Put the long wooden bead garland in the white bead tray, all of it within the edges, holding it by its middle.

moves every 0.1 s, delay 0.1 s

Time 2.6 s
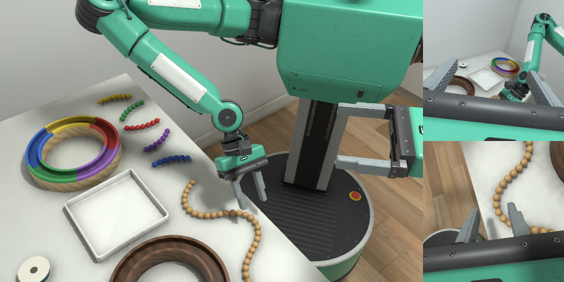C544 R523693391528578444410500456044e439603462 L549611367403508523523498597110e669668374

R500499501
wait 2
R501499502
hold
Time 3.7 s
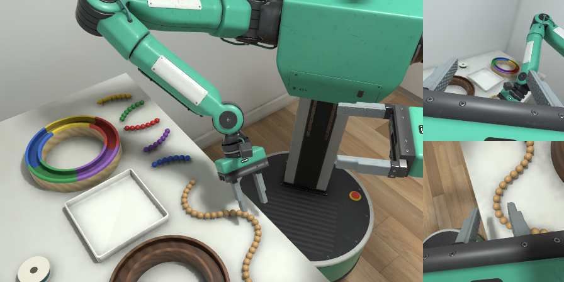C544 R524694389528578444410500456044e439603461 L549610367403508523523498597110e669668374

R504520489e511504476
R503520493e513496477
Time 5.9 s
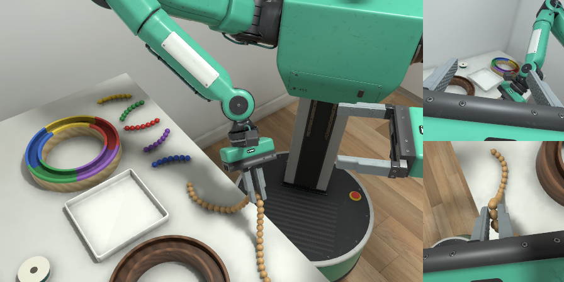C544 R525677385521578441406499466013e448584461 L549611367403508523523498597110e669668374

R489445501498511500500e494490530
R484447502499512500500e497488531
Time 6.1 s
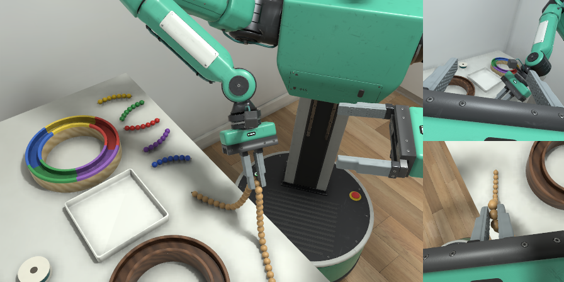C544 R523665385516577438404499473013e447580468 L549610367403507523523498597110e669668374

R478448502499512500500
R472452503499512500500
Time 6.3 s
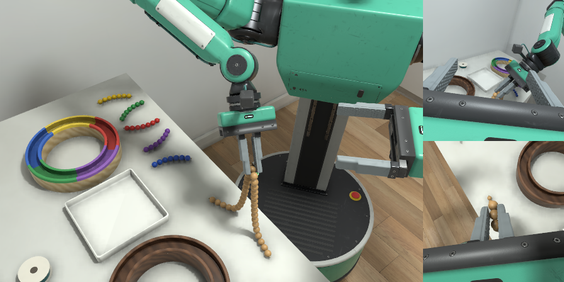C544 R519654385511576436402499481013e447578475 L549611367403508523523498597110e669668374

R465457504499512500500
R458465504498512500500
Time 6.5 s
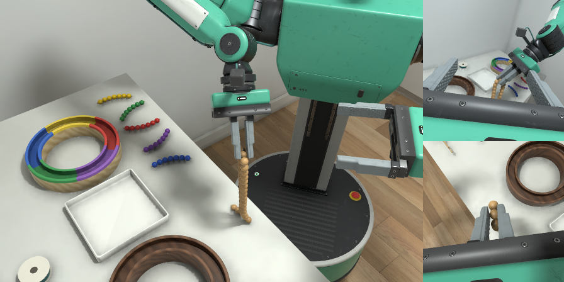C544 R514644386506576435400499490013e446575483 L549610367403508523523498597110e669668374

R452472505498513501500
R448480506499513501500
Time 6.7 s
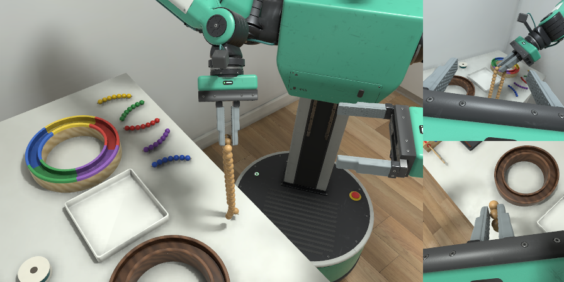C544 R505636387500575434400500499013e444576491 L549610367403508523523498597110e669668374

R446485506499512501500
R445491506499511500500
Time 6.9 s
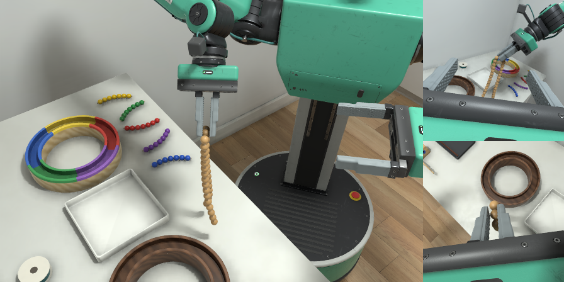C544 R494631388494575434400499508013e441579498 L549610367403508523523498597110e669668374

R445495506498510500500
R445499506499510501500
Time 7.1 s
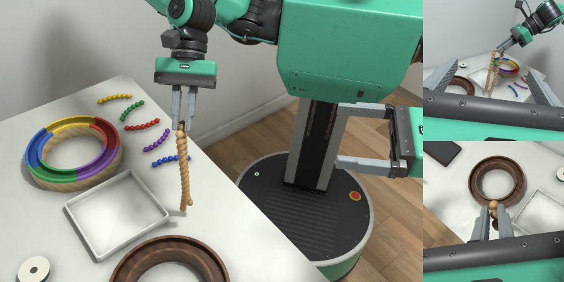C544 R482629389489574434401500516013e439584504 L549610367403508523523498597110e669668374

R447501506499509501500
R453502505499507501500
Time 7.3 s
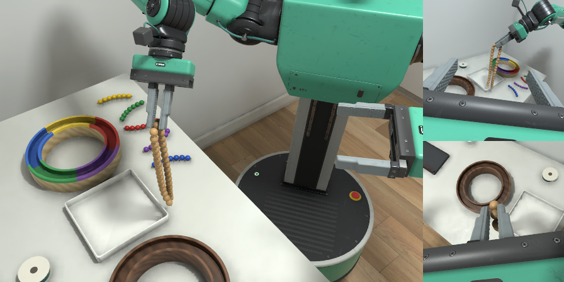C544 R470629390485574434403500523013e436589509 L549610367403508523523498597110e669668374

R458502505499506501500
R467501504500504501500
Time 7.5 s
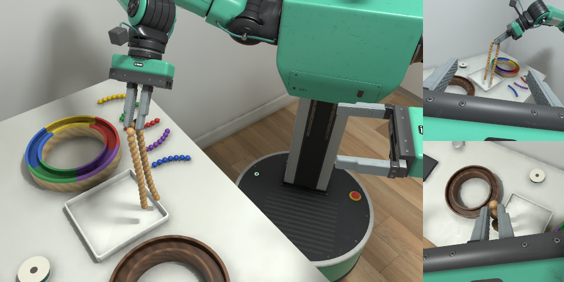C544 R459630391481573434404500528013e434595513 L549611367403508523523498597110e669668374

R475501504500503501500
R483500503
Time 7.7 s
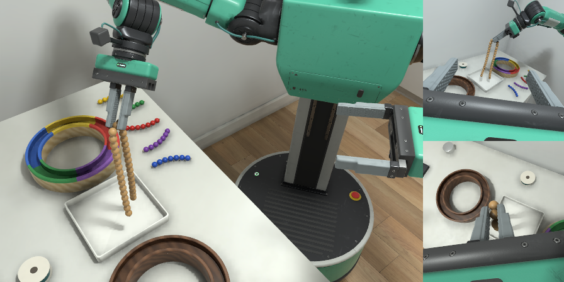C544 R451630392479573435405500531013e433598515 L549610367403508523523498597110e669668374

R490500502
R496499501
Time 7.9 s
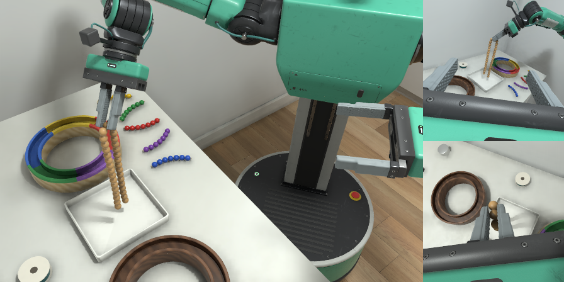C544 R447631392478573435405500532013e432601516 L549610367403508523523498597110e669668374

hold
hold
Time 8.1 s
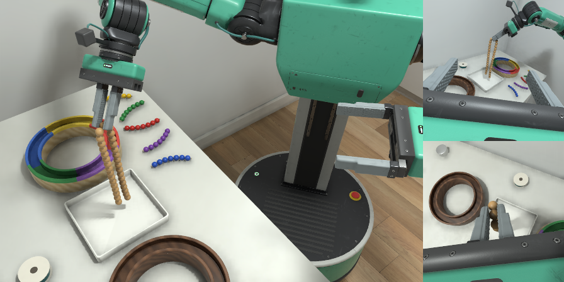C544 R446631392477573435405499532013e432601517 L549610367403508523523498597110e669668374

hold
hold
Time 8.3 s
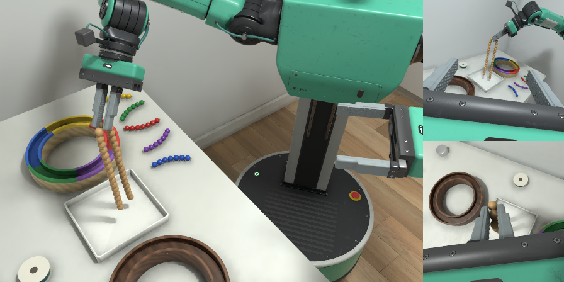C544 R446631392477573435405499532013e432601517 L549610367403508523523498597110e669668374

hold
R502498501
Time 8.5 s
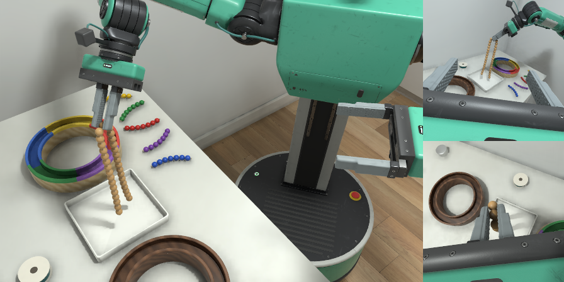C544 R446631392477573435405499532013e432601517 L549610367403508523523498597110e669668374

R503498501
hold
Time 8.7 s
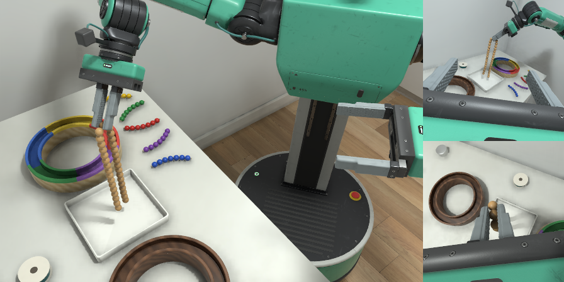C544 R446631392477573435405499532013e432601517 L549610367403508523523498597110e669668374

hold
hold
